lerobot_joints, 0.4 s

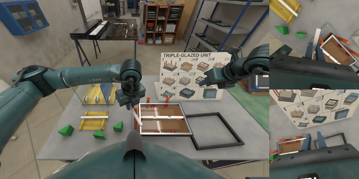R joints 86 81 -78 127 -109 74 48, 448 -328 250, 53 1 -85, 1 -100 -1, 22. L joints 80 18 -83 111 -102 100 119, 378 20 170, 9 5 -99, 48 -88 0, 11. Torso joints 468. Base. Head 0 45. Camera 111 0 548, 71 0 -71, 0 -100 0
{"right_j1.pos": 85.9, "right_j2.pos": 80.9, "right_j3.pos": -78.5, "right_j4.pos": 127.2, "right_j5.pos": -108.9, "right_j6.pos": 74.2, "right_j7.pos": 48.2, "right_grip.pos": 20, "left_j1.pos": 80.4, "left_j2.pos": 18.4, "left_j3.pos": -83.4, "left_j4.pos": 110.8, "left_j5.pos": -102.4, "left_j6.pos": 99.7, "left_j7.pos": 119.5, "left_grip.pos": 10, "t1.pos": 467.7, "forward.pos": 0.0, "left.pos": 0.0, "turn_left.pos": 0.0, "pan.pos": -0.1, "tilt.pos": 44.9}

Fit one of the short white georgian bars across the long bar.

{"right_j1.pos": 86.0, "right_j2.pos": 80.9, "right_j3.pos": -78.4, "right_j4.pos": 127.2, "right_j5.pos": -108.9, "right_j6.pos": 74.2, "right_j7.pos": 48.2, "right_grip.pos": 20, "left_j1.pos": 80.7, "left_j2.pos": 2.1, "left_j3.pos": -86.0, "left_j4.pos": 97.8, "left_j5.pos": -104.3, "left_j6.pos": 96.3, "left_j7.pos": 105.8, "left_grip.pos": 8, "t1.pos": 467.7, "forward.pos": -0.1, "left.pos": -0.1, "turn_left.pos": 0.0, "pan.pos": -0.1, "tilt.pos": 44.9}
